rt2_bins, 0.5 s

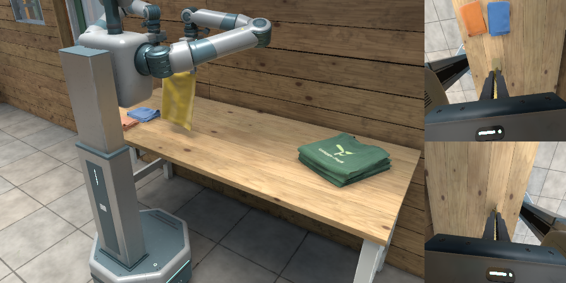R 355 -169 1180, 0 0 -100, -100 0 0, 5. L 356 75 1180, 0 0 -100, 100 0 0, 7. Base. Camera -887 -1212 1648, 70 53 -47, 59 -81 -3

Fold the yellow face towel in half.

0 134 127 98 128 128 128 242 134 127 99 128 128 128 241 128 128 128
